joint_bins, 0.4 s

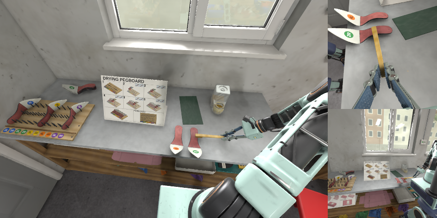R joints 47 59 5 93 31 58 22, 432 -179 47, 7 63 -78, 100 0 9, 13. Torso joints 402. Base. Head 6 49. Camera -2 143 756, 66 7 -75, 10 -99 0

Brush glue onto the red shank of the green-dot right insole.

121 120 133 148 134 113 129 17 128 128 128 128 128 128
